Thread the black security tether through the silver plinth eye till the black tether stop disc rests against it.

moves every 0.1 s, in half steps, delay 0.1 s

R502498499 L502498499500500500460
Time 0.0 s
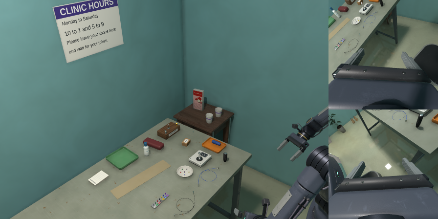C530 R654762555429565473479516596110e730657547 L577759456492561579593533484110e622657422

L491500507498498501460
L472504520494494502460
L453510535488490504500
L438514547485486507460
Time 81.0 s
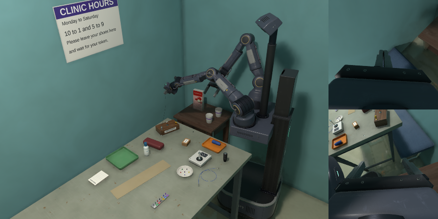C530 R575762750443565450446516583110e650657769 L484769786448566553578562499003e578703716

hold
hold
L501498494
hold
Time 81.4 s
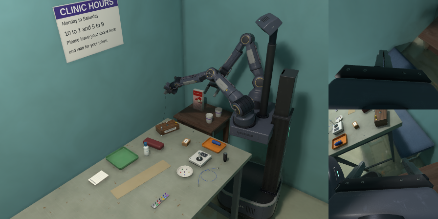C530 R575762750443565450446516583110e650657769 L484770786448566553578562500003e578703716

hold
hold
hold
L509498508500502503500
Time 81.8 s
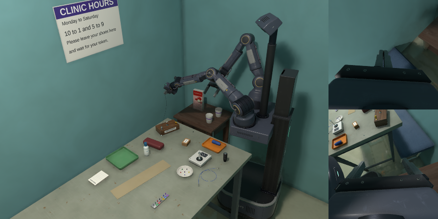C530 R575762750443565450446516583110e650657769 L484769786448566553578562500003e578702716

L515498516501506507500
L519498523502508509500
L517496522502508509500
L519496523501508507500
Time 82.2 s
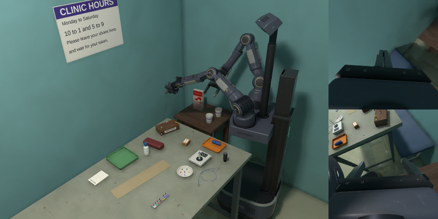C530 R575762750443565450446516583110e650657769 L487769790447563556575566496003e579702717

L519498521502508506500
L520498522503508508500
L519498521502508509500
L519498523502508509500
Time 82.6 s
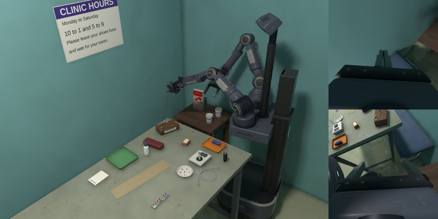C530 R575762750443565450446516583110e650657769 L491769795447560560571570493003e579702717

L516498520501508507500
L510498510
L506498501501502502500
hold
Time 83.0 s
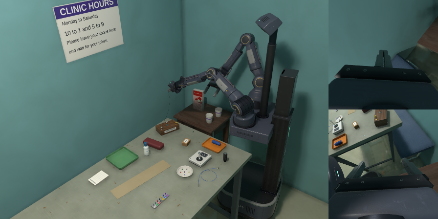C530 R575762750443565450446516583110e650657769 L493769798447558562568572491003e579702717

L500498497
hold
L506496485496504501500
L511492466489508506500
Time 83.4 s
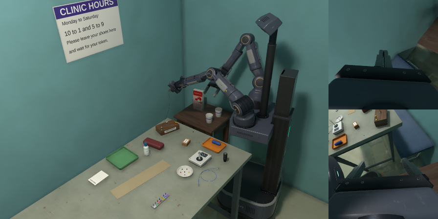C530 R575762750443565450446516583110e650657769 L493769798447558562568573490003e579700716

L519486444483514508500
L525484429477518510500
L529482418474522513500
L529484415474522513500
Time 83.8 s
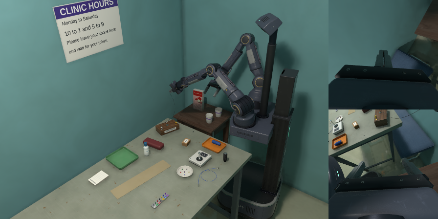C530 R576762750443565450446516583110e650657769 L498766785450563559560575471003e577686706

L529484415473522511500
L529484415472522512500
L531484414472522512500
L530484412472522512500
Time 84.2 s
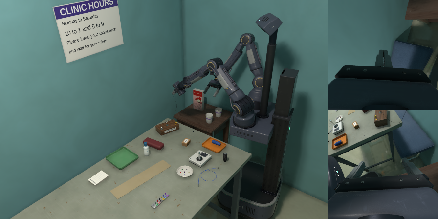C530 R575762750443565450446516583110e650657769 L504763768453569555547572449003e578673695

L528484414472520512500e531456468
L527484412473522514500e533458468
L528482414473522514500e535460467
L527484415472522512500e535462467
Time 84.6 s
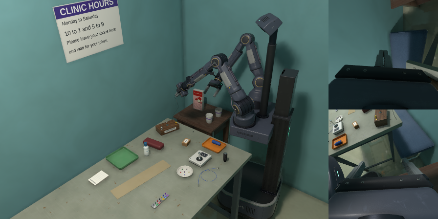C530 R575762750443565450446516583110e650657769 L510760751454574548530564430003e584664687

L528484414472520512500
L528486414472520512500
L527492415473522511500
L525498413473524511500
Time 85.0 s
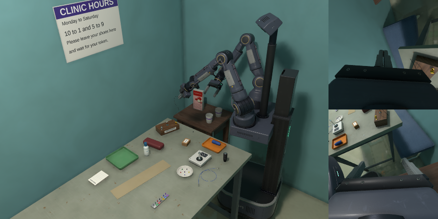C530 R576762750443565450446516583110e650657769 L516757734454579540513551415003e591657679

L524506414473524508500
L525514413473526508500
L527520415474526506500
L525522416475526504500
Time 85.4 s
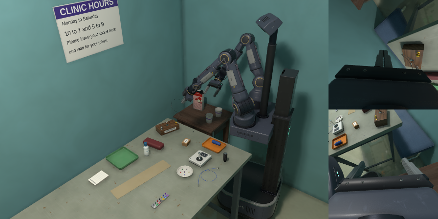C530 R575762750443565450446516583110e650657769 L521760717456583534494535407003e592653670

L525524416474528506500
L525526416474528506500
L524526417475526504500
L524524417475526504500
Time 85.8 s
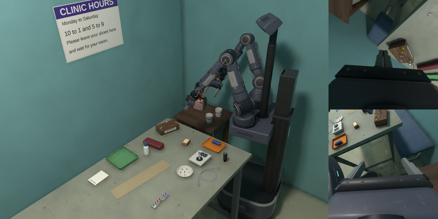C530 R575762750443565450446516583110e650657769 L526765700459587527475518405003e591652661

L524528417474526506500
L523532423475528504500
L518540429475528504500
L514548435477528503500
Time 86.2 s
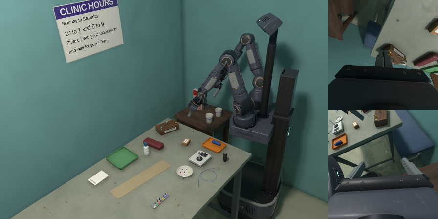C530 R575762750443565450446516583110e650657769 L530772684461590520456500410003e589652656

L511558443476528502500
L507566448477528500500
L504562461480524501500
L503554469484518500500
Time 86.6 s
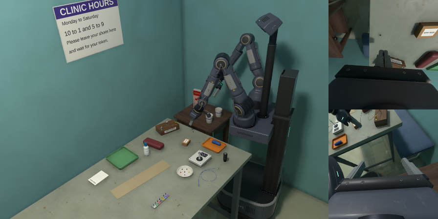C530 R575762750443565450446516583110e650657769 L531785674463592512439486422003e578657658

L504544479490512500500
L503536488493508501500
L502530493
L500528497
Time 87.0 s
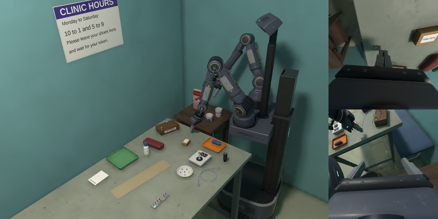C530 R575762750443565450446516583110e650657769 L531793671464593509434482427003e570662662

L502520499
hold
hold
hold
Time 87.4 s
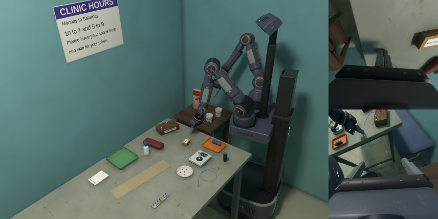C530 R575762750443565450446516583110e650657769 L532796671464593509434482427003e567665663

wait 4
L501500502500500500513
hold
hold
L502498499
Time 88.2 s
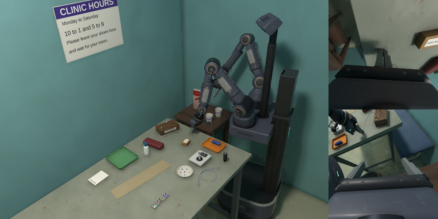C530 R575762750443565450446516583110e650657769 L531796671464593509434482427003e567665663

hold
hold
L502490499
L502468499497502500500
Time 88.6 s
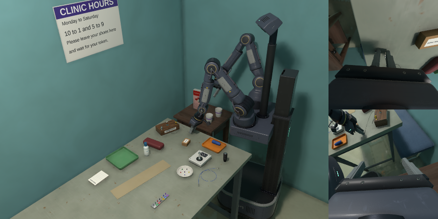C530 R575762750443565450446516583110e650657769 L531796671464593509434482427016e568664663

L502440499494504499500
L503412500492504499500
L501394502489504499500
L495390504486506498500
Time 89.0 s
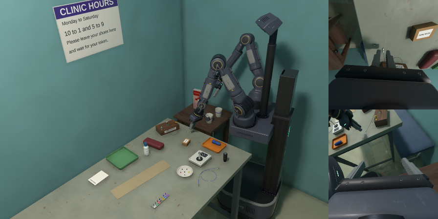C530 R575762750443565450446516583110e650657769 L532782671465593506433479429016e585654661

L482394512485508497500
L454420526483506495500
L427446540483506495500
L407476551485506497500e458530572
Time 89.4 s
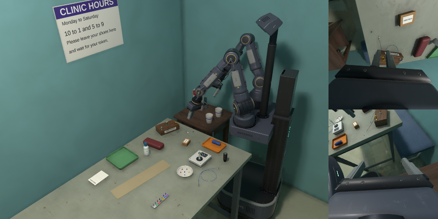C530 R576762750443565450446516583110e650657769 L525763675467595498429474435016e595651665

L404496553488506497500e440542576
L404504556488506497500e433550574
L404504556489506496500e432556565
L402504557489506496500
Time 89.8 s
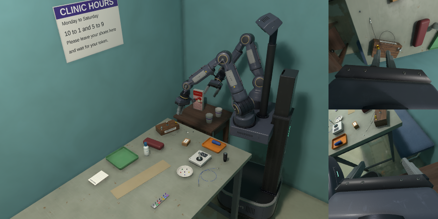C530 R575762750443565450446516583110e650657769 L506762686470595490425470441016e582661679

L404506556490506497500
L406510555489508499500
L412524550488508497500
L433554538486508496500
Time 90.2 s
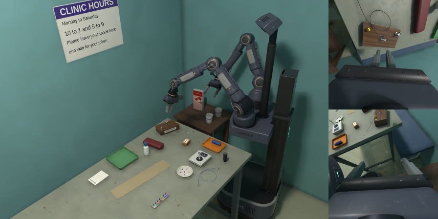C530 R575762750443565450446516583110e650657769 L486764698472595484421468447016e568676689

L456582525488506497500
L482592509489506499500
L499584498492506499500
L506570495494504499500
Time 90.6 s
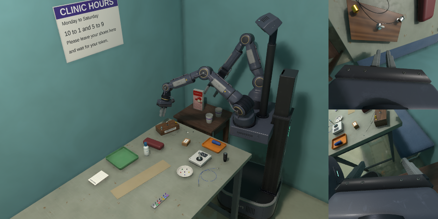C530 R575762750443565450446516583110e650657769 L478781702475594476418466454016e560692695

L503554495497502500500
L502542499
L502534499
L502518499
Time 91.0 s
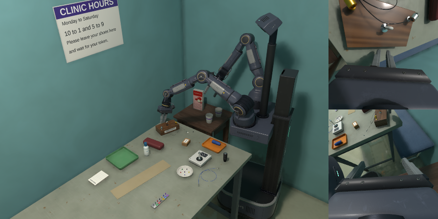C530 R575762750443565450446516583110e650657769 L478792702475593474417466455016e558698697

L502506499
hold
hold
L505498493e504502505
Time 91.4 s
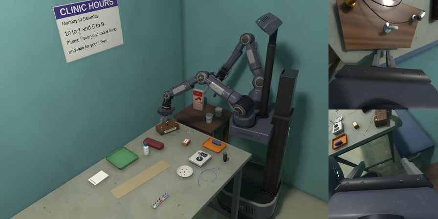C530 R575762750443565450446516583110e650657769 L478794702475593475417466455016e558698697

L507498487
L509496483500498500500
L507496479500494500500
L504498479500490500500
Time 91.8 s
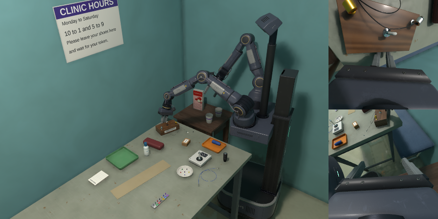C530 R575762750443565450446516583110e650657769 L480794699475593474418466454016e558697697

L500498474500484500500
L500498472500482500500
L501498469500480500500
L499500470500480500500
